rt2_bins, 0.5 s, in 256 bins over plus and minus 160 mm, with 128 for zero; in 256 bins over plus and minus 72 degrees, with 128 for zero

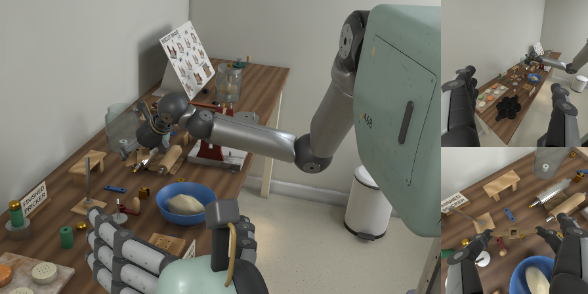R 541 -555 170, 41 -48 -77, -76 -65 0, 73, tips 0 -47 145, 23 78 145, 0 44 146, -23 78 145. L 438 224 504, 29 -95 -13, -95 -27 -11, 126, tips 0 76 145, 23 -74 147, 0 -74 147, -23 -74 147. Base. Camera 438 580 792, -10 -88 -47, -100 8 6

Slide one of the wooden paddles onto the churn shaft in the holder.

0 199 166 163 128 128 165 136 128 128 128 128 128 128 128 128 128 128 128 128 128 128 128 128 128 128 0 128 128 128 128 128 128 128 128 128 128 128 128 128 128 128
